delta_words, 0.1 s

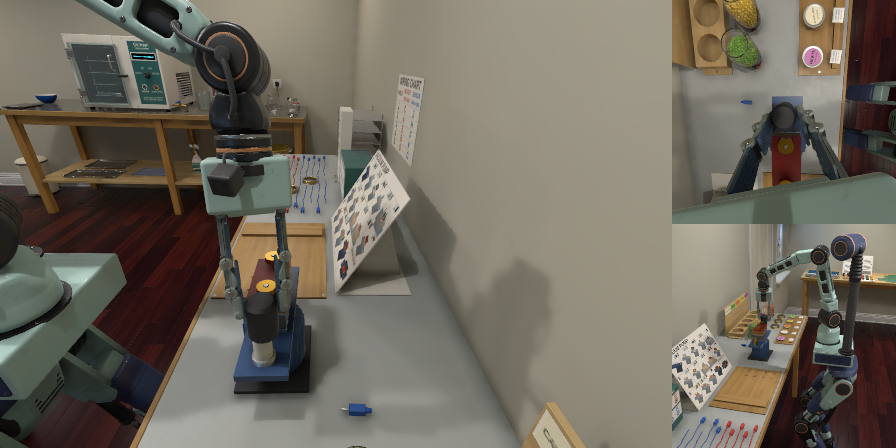R -91 281 318, 6 98 -21, -96 0 -30, 42. Base. Camera 514, 2 47 88, 100 -3 0

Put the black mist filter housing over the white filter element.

R left 2 down 4 near 2 close 8 B500500500
